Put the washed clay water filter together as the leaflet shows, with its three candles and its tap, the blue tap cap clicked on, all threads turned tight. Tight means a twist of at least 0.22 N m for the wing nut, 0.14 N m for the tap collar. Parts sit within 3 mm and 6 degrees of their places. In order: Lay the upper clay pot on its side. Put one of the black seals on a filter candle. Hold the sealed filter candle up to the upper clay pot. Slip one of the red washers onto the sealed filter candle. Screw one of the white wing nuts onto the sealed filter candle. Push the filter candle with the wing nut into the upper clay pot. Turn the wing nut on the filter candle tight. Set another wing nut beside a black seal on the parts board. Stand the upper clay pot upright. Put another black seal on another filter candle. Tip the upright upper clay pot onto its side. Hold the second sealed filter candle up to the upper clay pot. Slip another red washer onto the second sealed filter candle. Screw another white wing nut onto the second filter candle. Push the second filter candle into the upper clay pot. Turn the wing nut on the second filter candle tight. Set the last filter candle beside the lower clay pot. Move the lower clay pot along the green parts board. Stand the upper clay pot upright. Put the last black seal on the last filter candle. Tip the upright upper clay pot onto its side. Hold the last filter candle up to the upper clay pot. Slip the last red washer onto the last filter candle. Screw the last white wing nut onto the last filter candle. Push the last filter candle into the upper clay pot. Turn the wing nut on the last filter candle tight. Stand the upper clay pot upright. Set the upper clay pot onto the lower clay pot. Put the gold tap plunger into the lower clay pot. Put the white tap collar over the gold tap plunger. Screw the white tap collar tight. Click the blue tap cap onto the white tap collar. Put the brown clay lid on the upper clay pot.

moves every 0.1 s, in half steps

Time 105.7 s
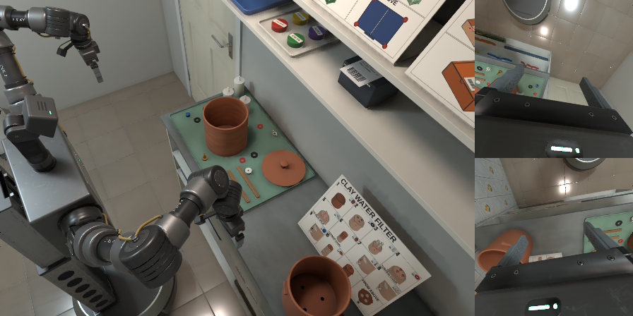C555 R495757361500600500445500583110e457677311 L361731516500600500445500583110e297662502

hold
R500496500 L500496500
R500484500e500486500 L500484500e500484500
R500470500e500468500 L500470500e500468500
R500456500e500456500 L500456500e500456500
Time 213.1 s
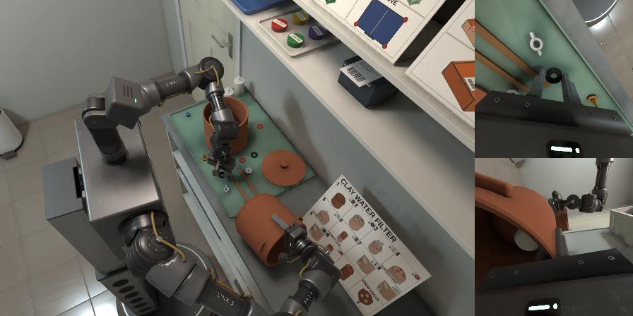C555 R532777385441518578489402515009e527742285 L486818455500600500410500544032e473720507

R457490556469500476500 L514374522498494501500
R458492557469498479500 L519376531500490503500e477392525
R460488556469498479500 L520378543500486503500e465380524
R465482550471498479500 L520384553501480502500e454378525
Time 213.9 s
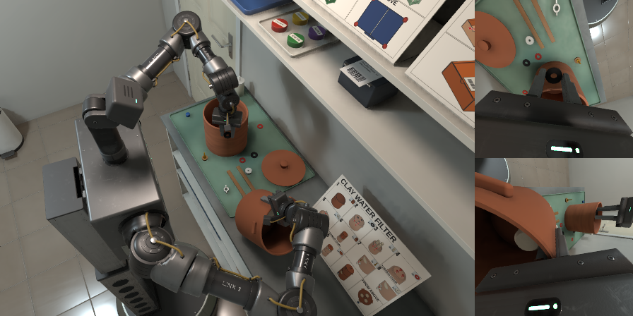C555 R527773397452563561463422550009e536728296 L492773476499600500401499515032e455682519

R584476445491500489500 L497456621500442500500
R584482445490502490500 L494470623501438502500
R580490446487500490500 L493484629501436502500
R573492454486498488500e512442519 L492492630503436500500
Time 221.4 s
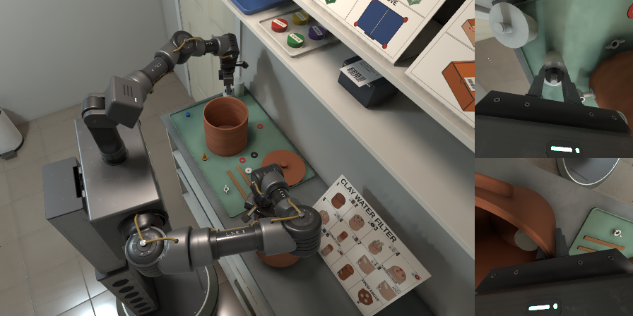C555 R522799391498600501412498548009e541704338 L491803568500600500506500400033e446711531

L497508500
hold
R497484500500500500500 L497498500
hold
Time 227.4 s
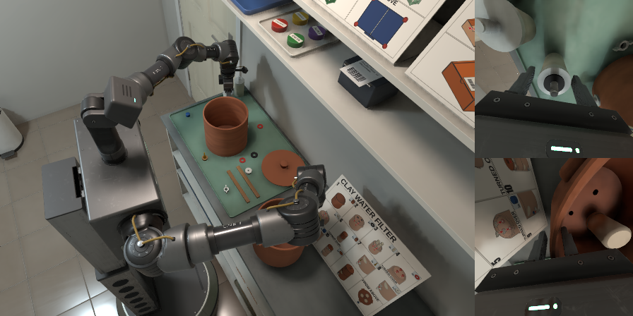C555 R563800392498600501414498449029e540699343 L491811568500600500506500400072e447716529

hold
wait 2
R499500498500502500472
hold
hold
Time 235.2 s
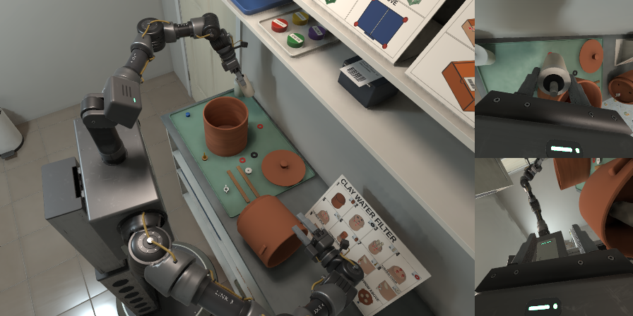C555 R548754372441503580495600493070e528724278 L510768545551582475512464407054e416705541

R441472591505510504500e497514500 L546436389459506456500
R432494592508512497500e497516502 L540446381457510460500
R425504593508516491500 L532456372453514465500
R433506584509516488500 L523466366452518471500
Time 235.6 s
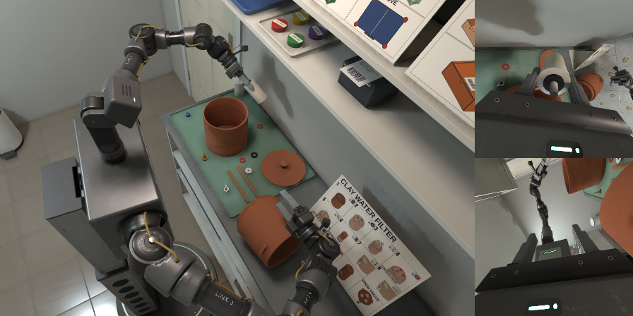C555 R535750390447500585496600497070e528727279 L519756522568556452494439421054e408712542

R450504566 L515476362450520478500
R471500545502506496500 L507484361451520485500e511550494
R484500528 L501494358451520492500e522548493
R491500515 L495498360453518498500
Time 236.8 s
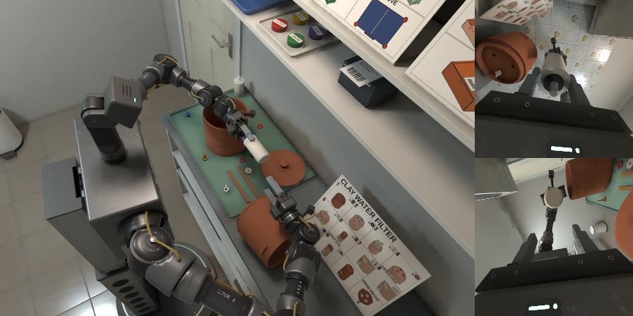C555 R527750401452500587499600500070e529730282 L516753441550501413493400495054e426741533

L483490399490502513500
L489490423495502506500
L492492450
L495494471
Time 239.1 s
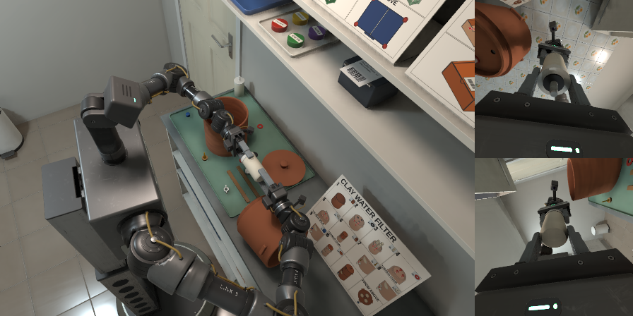C555 R521751411452499588499600501051e531733289 L514751423549500413499400500054e435747528

R500496500500500500490
R500496500500500500490
R500496500500500500490
R498498501 L500502500501500502500
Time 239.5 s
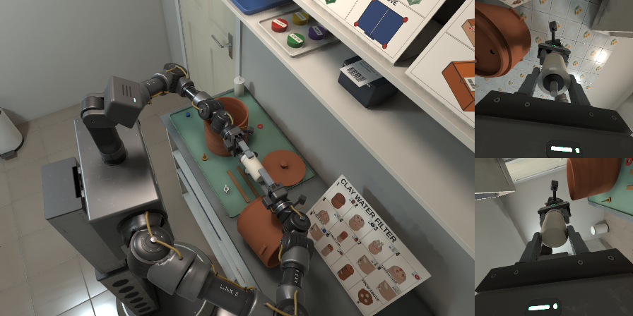C555 R521750411451500587499600500051e532733289 L514751423549499413499400501054e434747528

hold
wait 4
L500498500500500500500
hold
hold
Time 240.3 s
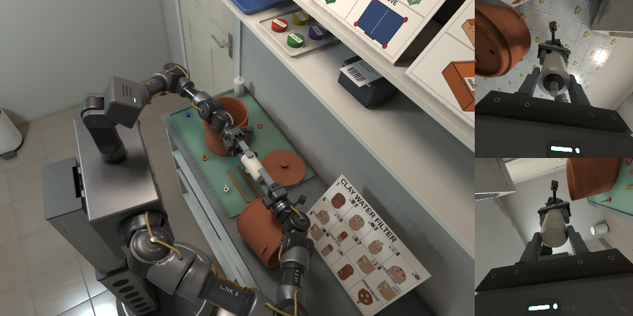C555 R521750411452500588499600500051e532733289 L514751423549499413499400501054e434747528

hold
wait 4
L500500500500500500512
hold
hold
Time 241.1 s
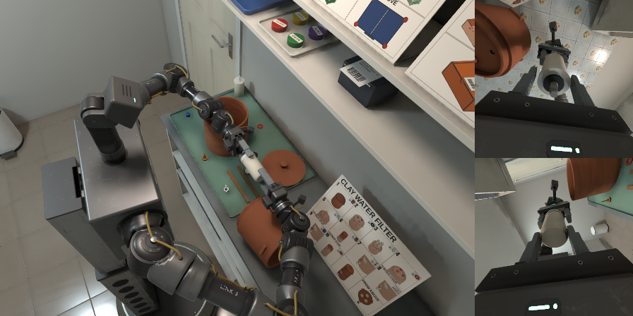C555 R521750411452500587499600500051e532733289 L514751423549499413499400501066e434747528

hold
R504498492 L493500508
R521498461 L478502537501500502500
R534496429 L462500569
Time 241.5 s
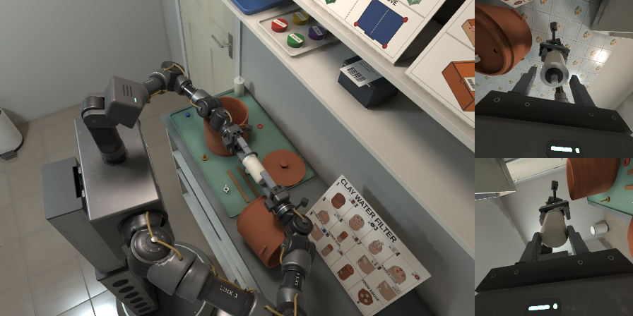C555 R524750406452500587499600500051e531732287 L512751428549500413500400500066e432746529

R535490408 L463490589
R523486412 L472482585
R513488445 L486484554
hold
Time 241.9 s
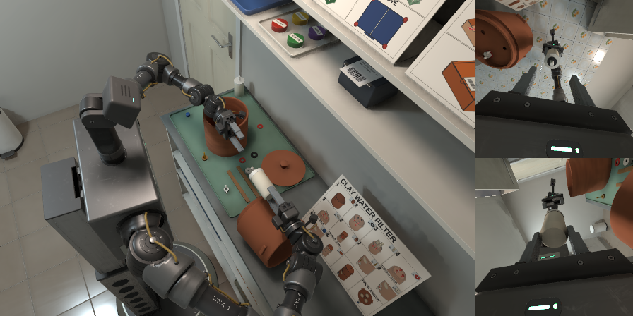C555 R528748392452500588499600500051e525729275 L506749441549500413500400500066e418740536

hold
hold
R500498500
R498498497503500500500 B500500506
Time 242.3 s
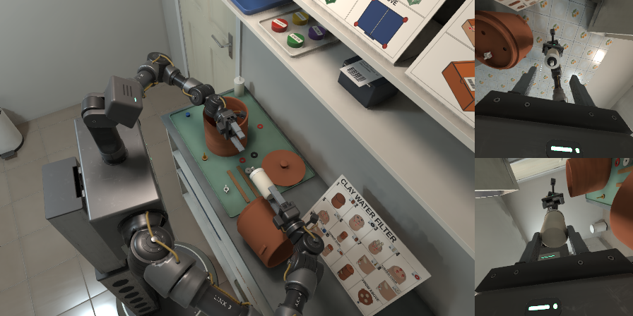C555 R528748393451500587499600500051e525729275 L507749441549500413500400500066e418740536

B500500521
R498500501 L500500503 B500500539
R499498508 B500500552
L496502508500498500500 B500500553
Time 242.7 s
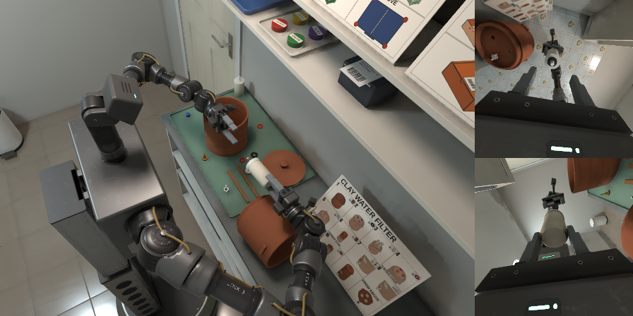C555 R526749407441499581499600501051e535729287 L499749453559500419500400500066e403740536

B500500546
L498498497 B500500529
hold
R503500490 L505498491500502500500
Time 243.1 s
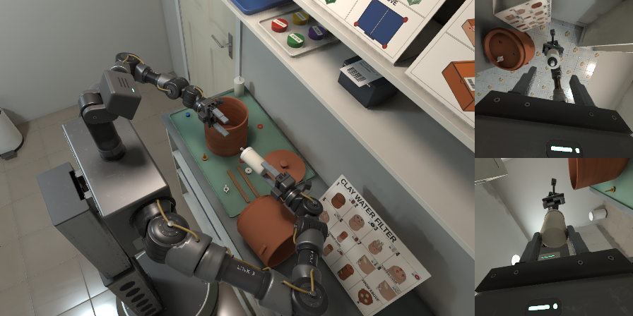C555 R523748416436499576499600500051e543729300 L493749460565500424500400500066e387739535

hold
hold
hold
hold
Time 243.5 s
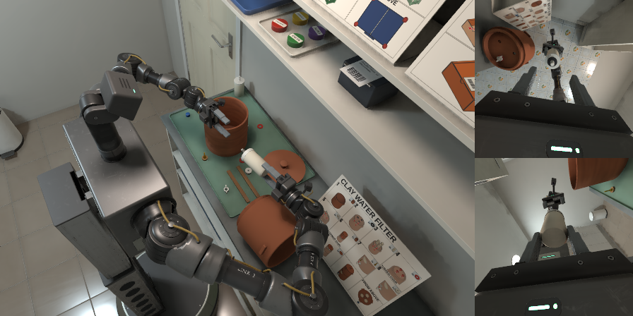C555 R524748415436499577499600500051e543729299 L493749459564500423500400500066e389740535

L498500501
hold
hold
hold
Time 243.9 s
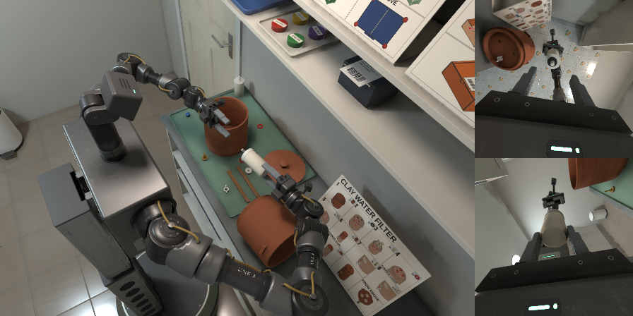C555 R524748415436499577499600500051e543729299 L493749459564500423500400500066e388740535

hold
R515498476500500500500 L514500502514500505473
R534496446499502498500 L534500502529500508500
R555494415498502497500 L555496503547504509500
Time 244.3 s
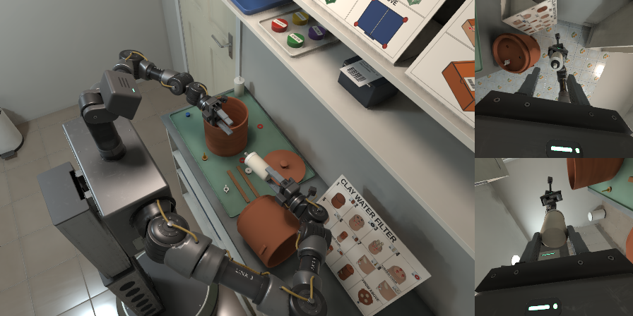C555 R528748409436500577500600499051e542728296 L497749460564512424503401488046e392737536

R562492397 L564496501560510509500
R565492387498500501500 L565496503569518505500
R562492387498500501500 L557502502574526501500
R557492388 L542510503575534495500
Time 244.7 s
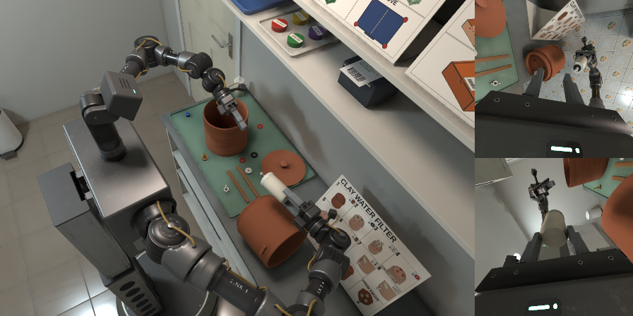C555 R541747386437502577500600498051e536723283 L510749460553549430500418443039e413720536

R553494386499500498500 L529518505575540493500e599392464
R552498384e479470466 L516530508574546494500e591398455
R551500383 L510540513575550495500
R551506383499500498500 L502552516570552499500
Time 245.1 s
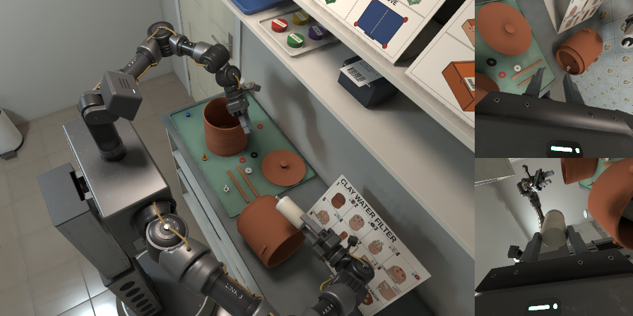C555 R552747363437503577501600497051e531717276 L513756462535579449473456414039e432700528

R546522386499502498500 L495568524568552503500
R541540393498502497500 L490576530566554507500
R532564404498504497500 L488582534564554511500
R520592431498504497500 L486592538559554515500
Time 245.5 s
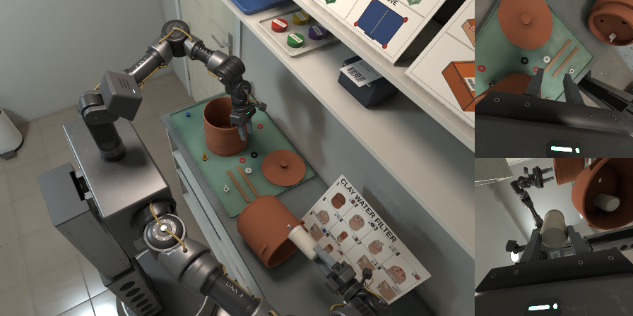C555 R561756342439506579503600495051e530715275 L512771469515597480442492419039e447690515

R510614457498502497500 L486600544557552519500
R503626480 L484610548554552524500
R498626494e523570550 L483620551550552529500
R496600501e517560545 L487624545542550531500
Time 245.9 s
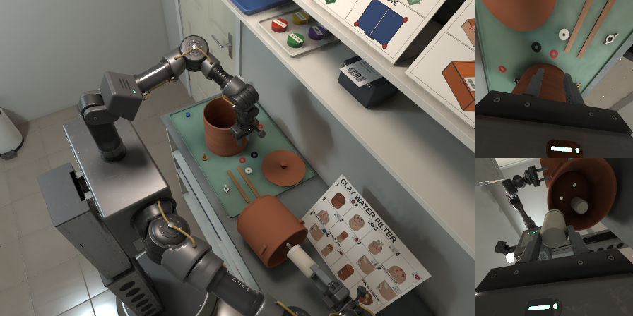C555 R561781338439507579504600495051e534726282 L509794478496599513417504445039e463694499

R497568502e511544534 L490618536531544527500
R498538501 L492590519518528517500
R497522502 L492562506
R497508502 L494536499
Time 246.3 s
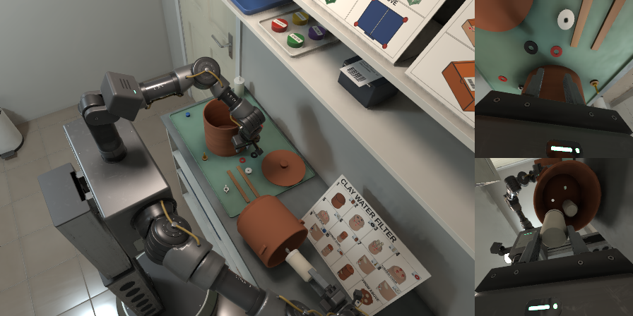C555 R561789338439507579504600494051e536734288 L508810482489596525408500460039e472706487

L496524498
L499512498
L500506500500500500500
hold
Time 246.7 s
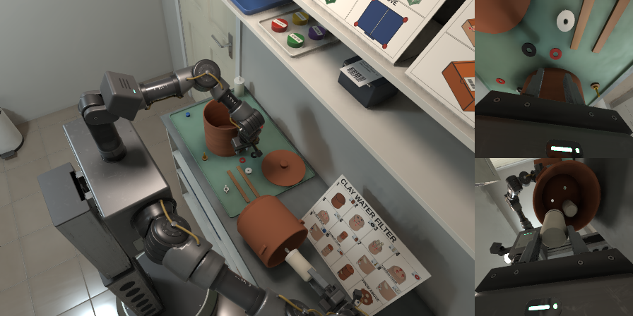C555 R561789338439507579504600494051e536734288 L508812482489596525408500460039e472708487

L499500498
hold
hold
hold
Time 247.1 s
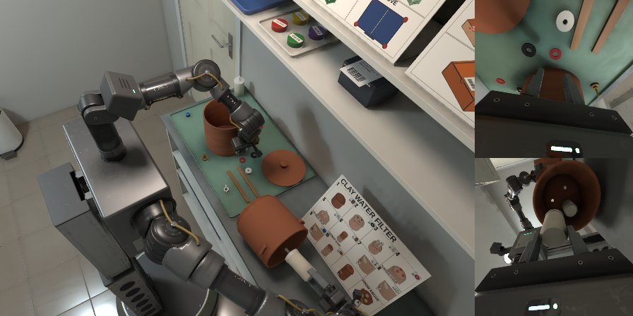C555 R561789338439507579504600494051e536734288 L507812482489596525408500460039e472708487

R495498514500502500500 L501528502
R492500532 L501554502
R486500551501504502500 L500568500
R480500563 L500560500
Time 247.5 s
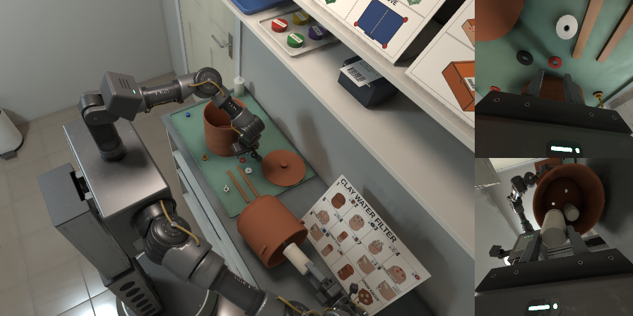C555 R559789346441507580504600494051e536733287 L508822482488596525409499460039e473715485

R466502571501504502500 L500550500
R456504577 L500534500e496536498
R445506580 L498518501
R443506580
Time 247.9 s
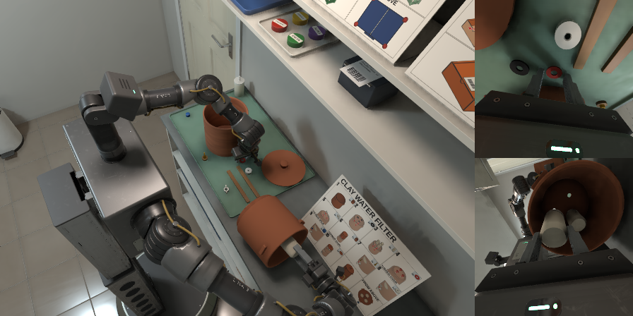C555 R550790361442507581504600495051e534734285 L508828482489596525408500460039e473722484

R445504575
R454504565
R465504550
R476502534
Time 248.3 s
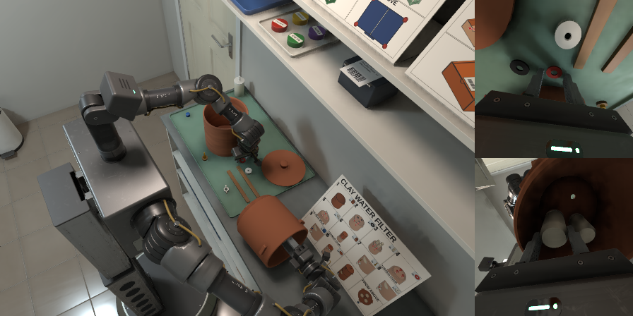C555 R541791373442507581504600494051e533737285 L508828482489596525408500460039e473722484

R484500522
R491500515
R495500506
R497500502
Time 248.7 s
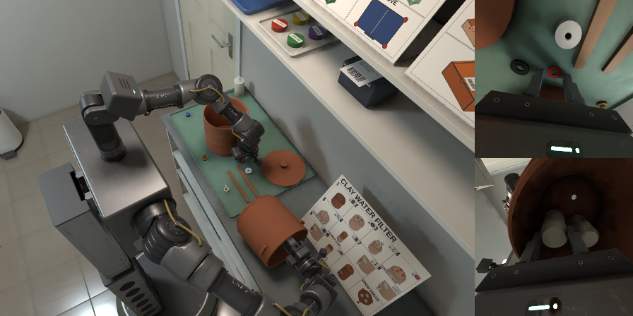C555 R540791375442507581504600495051e533738285 L508828482489596525408500460039e473722484

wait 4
L500502500
hold
L498502501
hold
hold
R500498503
R496500505
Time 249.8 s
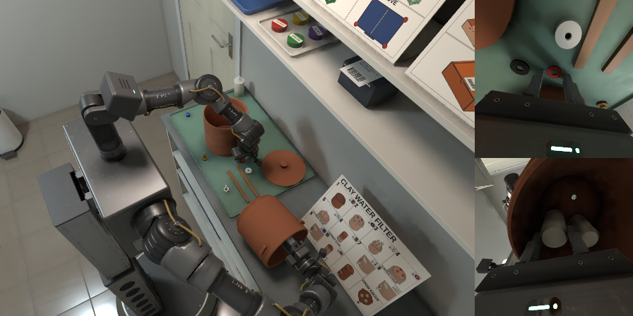C555 R540791375442507581504600495051e533738285 L508828482489596525408500460039e473722484

R496500508
R495500506
R496498505
R495498504
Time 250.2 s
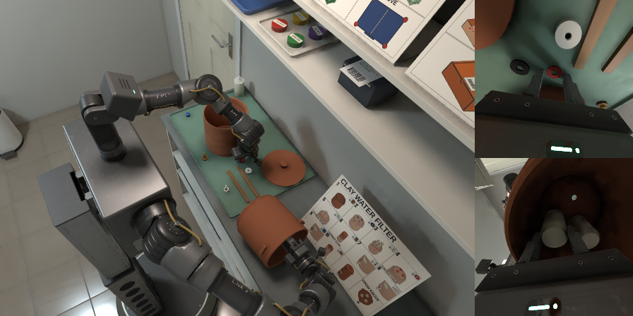C555 R539792376442507581504600495051e533738285 L508828482489596525408500460039e473722484

R496498505
R495500506
R493500510
R493500510
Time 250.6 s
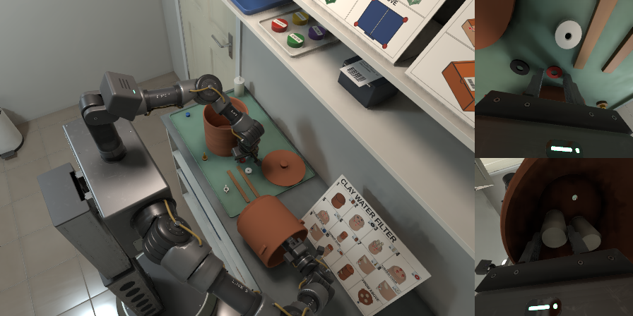C555 R538792378442507581504600495051e533739286 L508828482489596525408500460039e473722484

R493500510
R493498510
R493498510
R493500510
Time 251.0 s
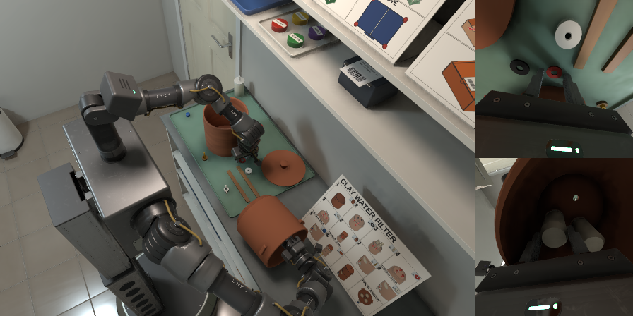C555 R536792380442507581504600495051e533739286 L508828482489596525408500460039e473722484

R493500510
R493500510
R495498506
R500498500 L500500500
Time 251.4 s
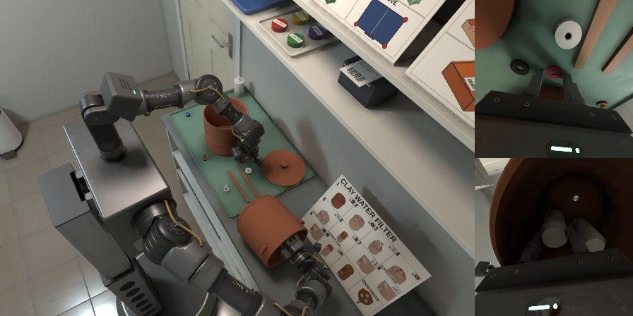C555 R536792381442506581504600495051e533740286 L508828482489596525408500460039e473722484

hold
hold
hold
hold
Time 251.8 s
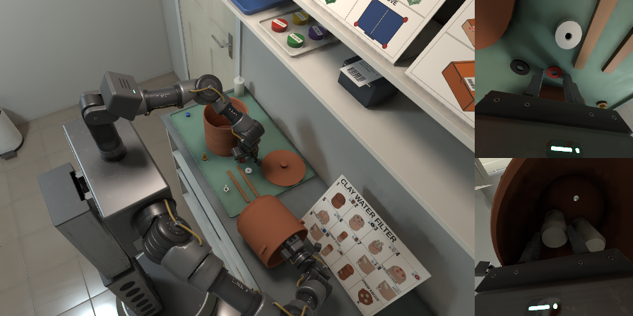C555 R536792381442507581504600494051e533740286 L508828482489596525408500460039e473722484

hold
L498500501500500500487
hold
hold
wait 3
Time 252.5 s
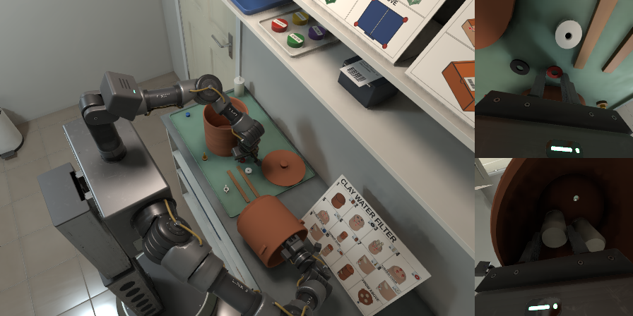C555 R536792381442507581504600495051e533740286 L508828482489596525408500460029e473722484

R498498501510500490500 L500484500499500498495
R498498501524498469500 L502456496
R497498500537496449500 L514426482489498496500
R497498500544494433500 L529410455473494491500
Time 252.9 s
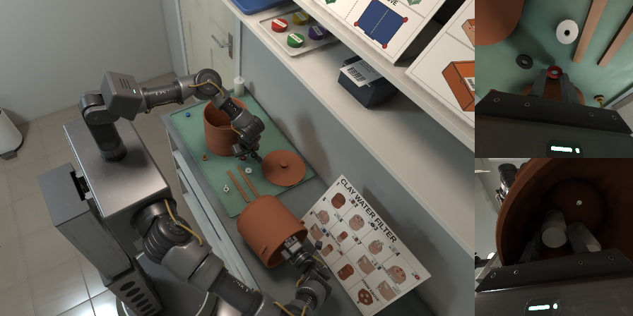C555 R536792381442506581523597509051e533739286 L509820480490597523409500459029e472716487

R497498500550494427500 L538404435459490483500
R498498501553494424500 L540402424452490477500
R498498501555494425500 L537404421448488472500
R498498501554494423500 L534408423450486471500
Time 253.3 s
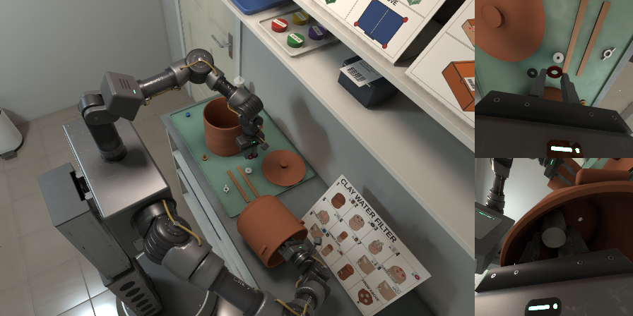C555 R536792380442506581565564541051e535737287 L517801466505600493412501453029e465706499

R497500500553494424500 L527414424450486468500
R497500500553494424500 L520418427452486467500
R497500500553494424500 L513424432452486464500
R498498501554494423500 L507430437454486463500
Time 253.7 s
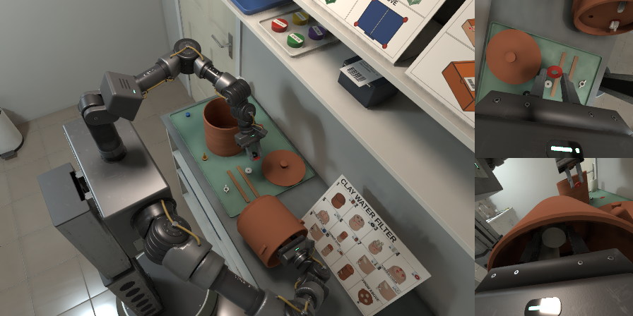C555 R535792380442506581581513557051e536736288 L521786454526591467417504445029e453707513

R498500501551494428500 L498438438455486461500
R498500501544496436500 L492444440457484460500
R498500501531496456500 L485454444460484458500
R498498501516498478500 L478462449463486455500
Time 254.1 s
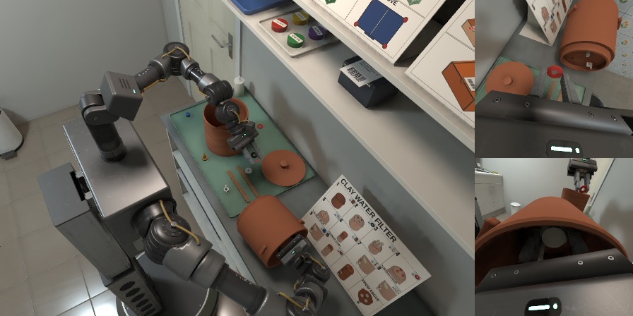C555 R535792380442506581572456554051e537734289 L521774441552568448425508435029e441720523

L469476453466488453500e429612522
L463492458472490451500
L455514461478494451500
L452536467486500453500
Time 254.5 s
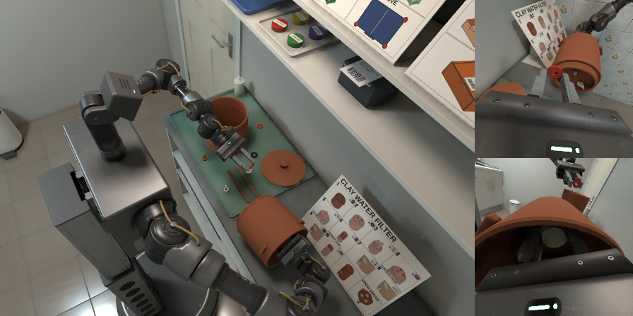C555 R535792380442506581569450553051e537734290 L515770432573536442433517427029e426744525

L454566470497508454500
L461594469508516458500
L480612465519522465500
L506612455525526476500
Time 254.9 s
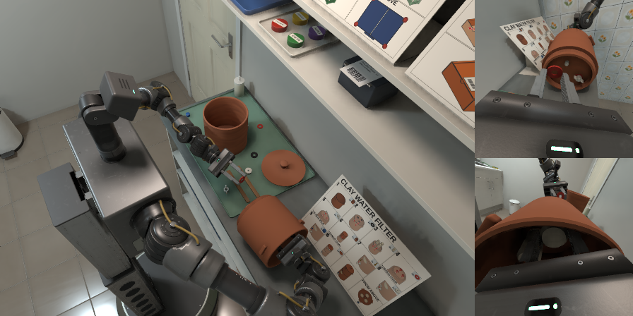C555 R535792380442507581569450553051e537734289 L507787425575514435436540435029e415765517

L523582455520522487500
L525544458512512496500e550508469
L521510469
L513498477
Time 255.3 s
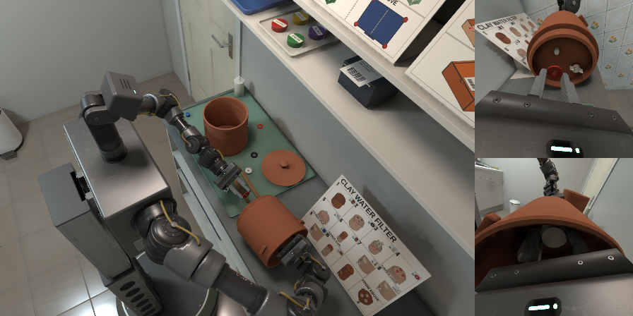C555 R535792380442506581569450553051e537734290 L512798416569516429432550446029e424768511

L507498490
hold
hold
hold
